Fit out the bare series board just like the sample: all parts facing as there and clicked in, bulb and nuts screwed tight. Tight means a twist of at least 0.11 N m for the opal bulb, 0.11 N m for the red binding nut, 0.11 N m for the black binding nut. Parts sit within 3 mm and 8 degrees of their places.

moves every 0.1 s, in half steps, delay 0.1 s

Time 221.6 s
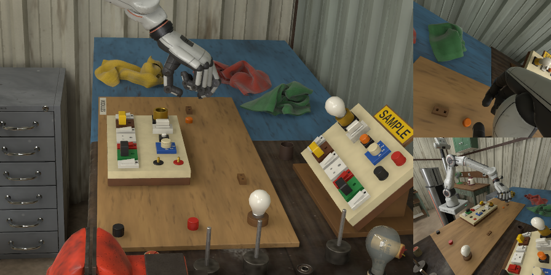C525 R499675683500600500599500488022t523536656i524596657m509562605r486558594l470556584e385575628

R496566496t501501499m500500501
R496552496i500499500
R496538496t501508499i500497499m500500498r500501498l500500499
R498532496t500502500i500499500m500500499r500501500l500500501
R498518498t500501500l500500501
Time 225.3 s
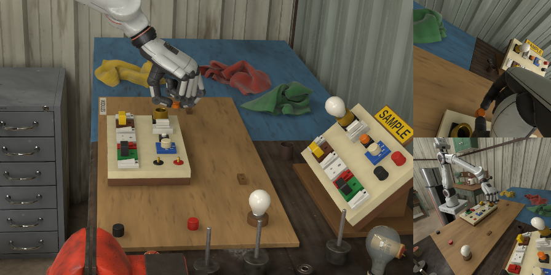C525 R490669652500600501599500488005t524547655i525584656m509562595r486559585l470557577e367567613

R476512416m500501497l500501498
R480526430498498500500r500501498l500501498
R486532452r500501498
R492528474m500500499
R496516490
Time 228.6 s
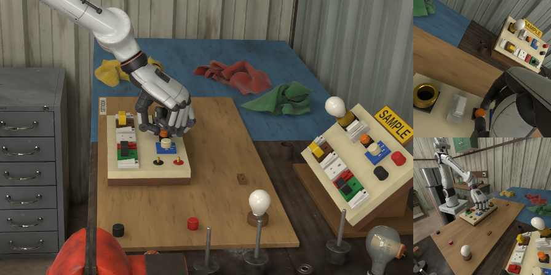C525 R485679630494600502599506489007t525545655i525585656m509563596r486558585l469557577e364567609

R498498500t500495500i499506500m500500501r500500501l501500501
Rt500496500i499506500m500500503r500500503l501498503
Rt500498500m500499507r500499506l501498504
Rm500499507r500499506l501498504
Rr500499504l500500502
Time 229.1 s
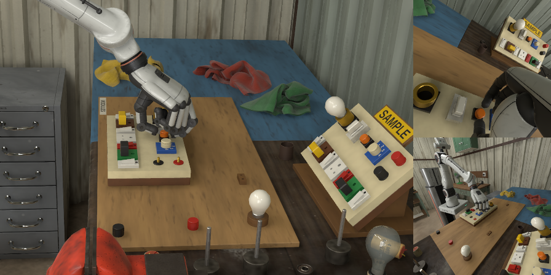C525 R485679630494600502599506489015t525540655i524592656m509562600r486558589l470555580e364567609

Rm499500502r500500503l500500502
Rl500500502
Rm500500501l501500502
Rl501501502
hold
R500498500
R500492500498500498500
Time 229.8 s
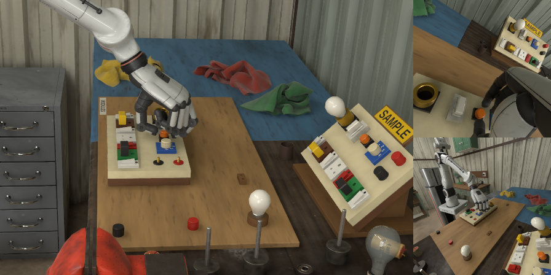C525 R485679630494600502599506489015t525540655i524592657m509561605r486557594l470556585e364567609

R500486500498500496500
R498482504498500494500
R496484506498500492500
R496490504498500494500
hold
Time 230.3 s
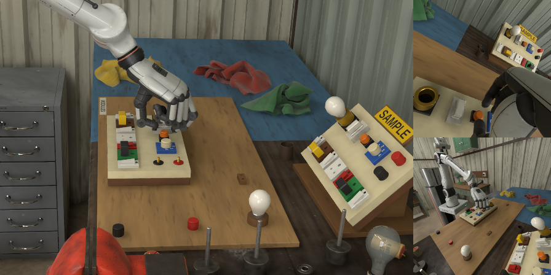C525 R485675630499600501599501489015t525540655i524592657m509561605r486557594l470556585e361566609

hold
Rt500503500i500497500
Rt500509500i501492500
Rt500512500i502488500
Ri501495500
Rt500505500i500495500
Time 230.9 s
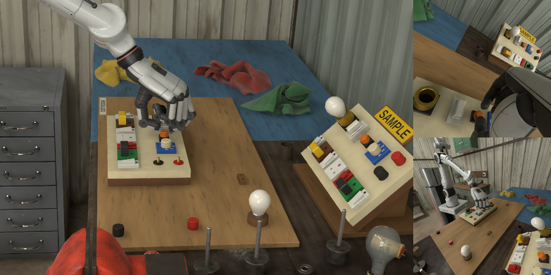C525 R485675630500600500599500489003t525549655i526585657m509561605r486557594l470556585e361566609

Rt500496499i500498499r500500499l500500499
Rt500497500i500498500r499500500l500499500
Rt500498500l500499500
Rt500504499i500497499m500500499r500500499l500500499
Rt500503500i500499500m500500501r501500500l500501500
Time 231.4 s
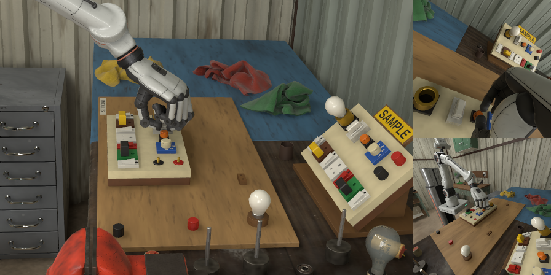C525 R485675630500600500599500489000t525550655i526581657m509561605r486557594l470555585e361566609

Rt500503499i500498499m500501500r500500499
Rt500505498i501495498m500501497r500500497l501501498
Rt499500500i500499500m499500500r499500500l501500500
Rt500502499i500497499m500500499r500500499l500500499
R500500498t500498501i499503501m500500503r500500502l500499502
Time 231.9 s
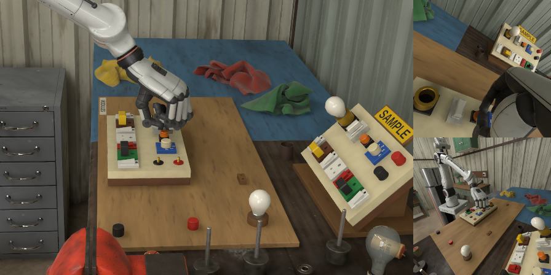C525 R485675630500600500599500489000t524555653i526578656m509562604r486557592l470556584e361566609

Rt500499501
R500502498
R498504500
R498506500
R500506500
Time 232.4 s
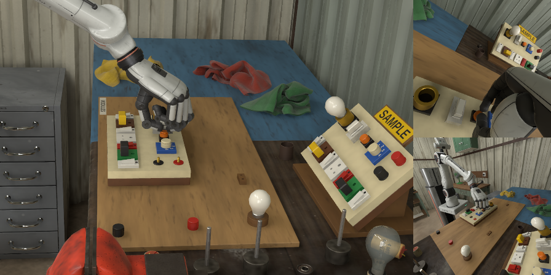C525 R485676630500600500599500489000t524554654i526580656m509562606r486557594l470555585e361566609

R500508498
R498510498i500500501
R498512500
R498512500i500501501
Rt501502500i500499500m500500498r500500499l500500498
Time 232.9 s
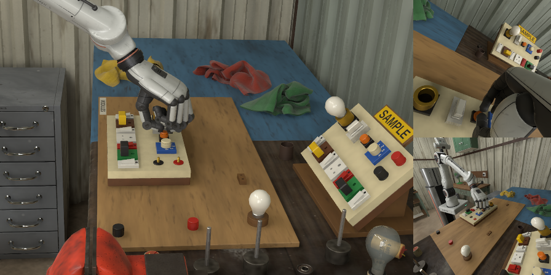C525 R485677630500600500599500489000t524554654i526579655m509562606r486557594l470555585e361566609

Rt501504499i500497499m500499495r500500496l501500496
Rt501506498i501495498l501501496
R496508498m500500497r500500497
R496486498t501499500i500502501m499500500r500500499l501500500
R498462496t500488503i498512502m500501503r500500503l500500502
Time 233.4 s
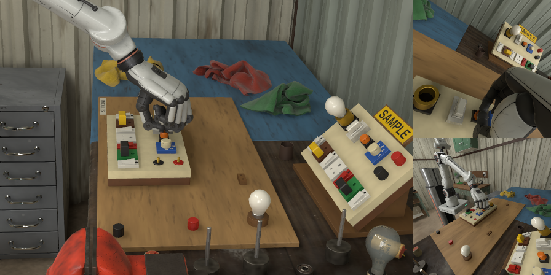C525 R485677630500600500599500489000t525558652i527576654m509561601r486557589l470556581e361566609

R498446484500494500500t499482503i497518503m500500503
R494444466500486500500t499485502m500500503r500500503l500500503
R488458448500482500500m500500502r500500502
R486474436500480500500i500502500
R486484430500478500500
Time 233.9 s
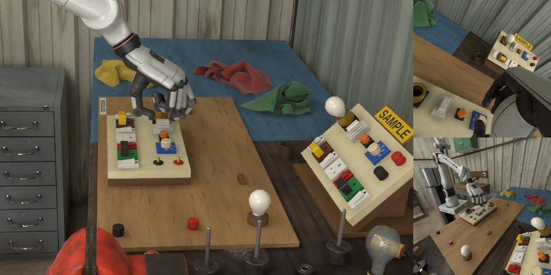C525 R483665622500600500600500499017t524539655i524594657m509561605r486557594l470556584e354566607

R486488428500476500500
R486490426500476502500
R486492424500476502500
R486492420500476500500
R484492416498474500500
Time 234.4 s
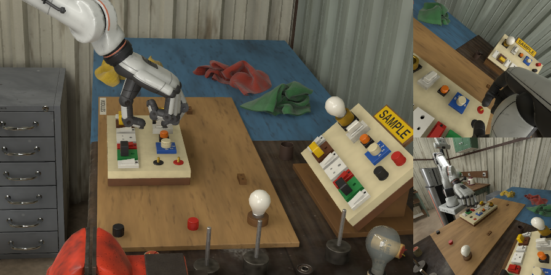C525 R480662602500600501598500522018t524539655i524594657m509562605r486557594l470556584e352566607

R482494408498470500500
R478498398500466502500
R478502388500466502500
R480504388498466502500
R480506390498464504500
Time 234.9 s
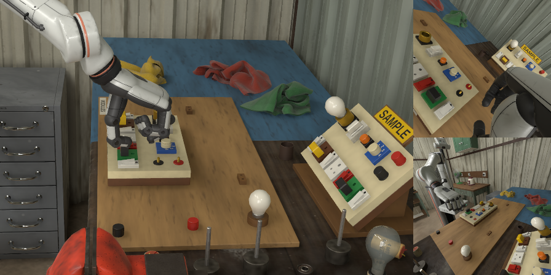C525 R475661575501600501587498549018t524539655i524594657m509562605r486557594l470556584e360566603

R478508390498464504500
R480512390498466504500
R482512396500468504500
R486516408500470504500
R488518428498476504500
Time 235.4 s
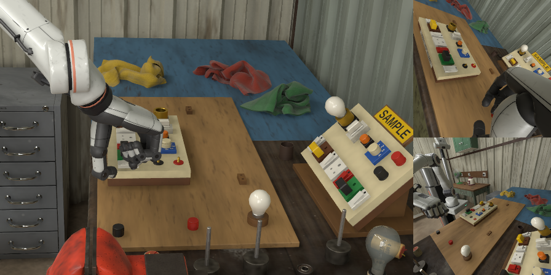C525 R470663545502600501567498574018t524539655i524594657m509562605r486557594l470556584e376571586

R492516456496484504500
hold
hold
hold
hold
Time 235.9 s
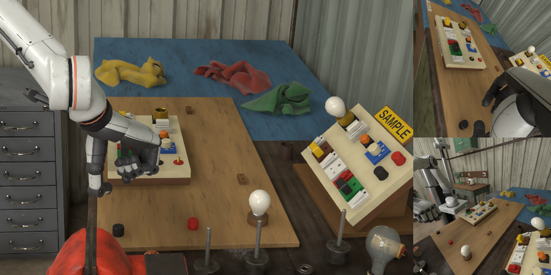C525 R469665538500600500559500581018t524539655i524594657m509562605r486557594l470556584e381576578

hold
hold
R498498504
hold
hold
hold
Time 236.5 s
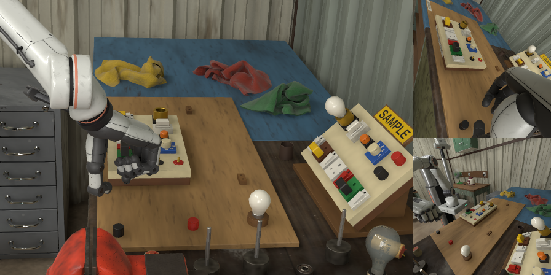C525 R468665538500600500559500581018t524539655i524594657m509562605r486557594l470556584e381576579

Ri500501501
Rt500495507i499508510m499500510
Rt500479519i501527520m498507535
Rt501462521i502543518m498542562
Rt500455511i506540508m500577558
Rt497469501i508519501m502569531
Ri507508499m502544507
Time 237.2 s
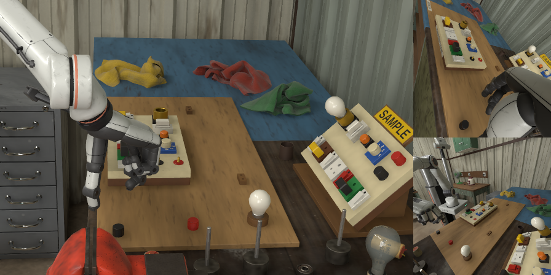C525 R468665538500600500559500581101t524499678i527640679m507603671r486557594l470556584e381576579

Rt498495498i504503499m501518499
hold
Rt500503501i500497500m500495500
Rt500510501i500494499m500487500
R500502502t500515501i501494498m500487500
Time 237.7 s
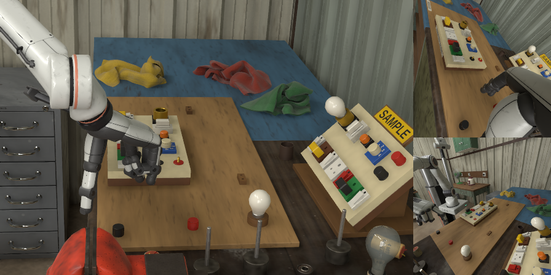C525 R468665538500600500559500581136t521485675i533641679m509647678r486557594l470556584e381576579

Rt500513500i501495498m500488500
R498502500t500511500i500493499m500488500
R498500500t500513500i500488500m500488500
Rt500514500i500487500m500488500
R500502502t500512500i500487500m500488500
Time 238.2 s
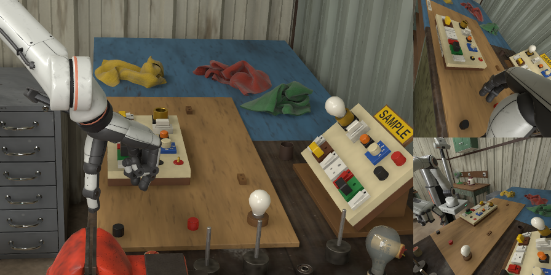C525 R468666538500600500559500581099t522506677i533628678m509625678r486557594l470556584e382576578

Rt500510500i500487500m500488500
R498502502t500510500i500487500m500488500
R498506502t500509500i500488500m500488500
R498526502t500509500i500488500m500488500
R500544500t500509500i500489500m500489500
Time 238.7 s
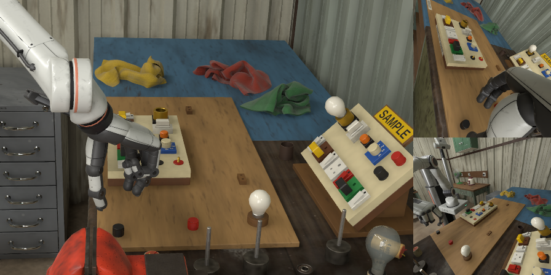C525 R468667538500600500559500581060t522524677i534607678m509605678r486557594l470556584e382576578

R500556500t500509500i500495500m500495500
R500556502t500509500i500496500m500497500
R498546502500500500500t500500499i500499500
R498534502t500499500i500501500
R498526500t500499500i500501500
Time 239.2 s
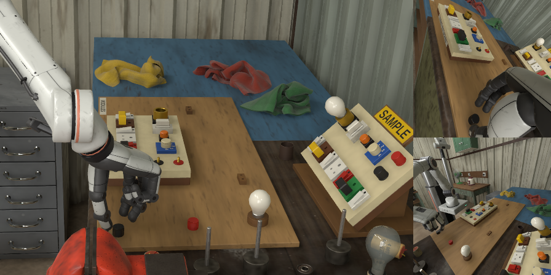C525 R469681538499600500559500581038t522536676i534596678m509595678r486557594l470556584e385578575

R498520500t500507499i500498499m500498499r500500499l500500499
R498510502t501512498i499494499m500495498r500500496l500500496
Rt500499500i500501500m501500500r500500499l501500500
Rt500496501i500503501m500502501r500500502l500500502
Rt500501500i500500501m500499500r500501501l500500501
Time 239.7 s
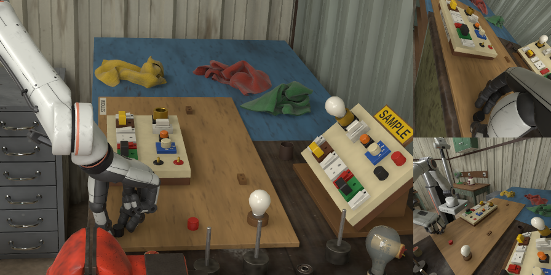C525 R469686538499600500559500581029t522542675i533594677m509592677r486557591l470556582e386579574

Rt500502501m500497501r500500501l500500501
R500496500t500503501i500495500m500496501
Rt499502501i500495500m500496501
Rt499504500i500495500m500494500
R500498502t500505500i500495500m500494500
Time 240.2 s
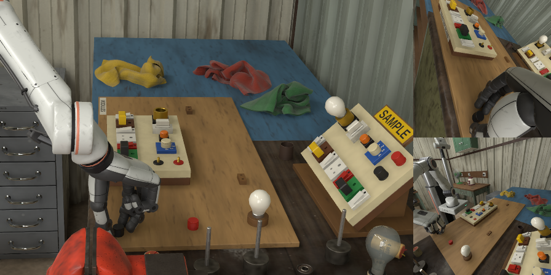C525 R469685538500600500559500581027t522542677i533592678m509589678r486557594l470556585e386579574

Rt500505500i500495500m500494500
Rt500505500i500495500m500494500
Rt500505500i500495500m500494500
R500496502t500500499i500495500m500499499
R498492502t500504498i500499499m500497498
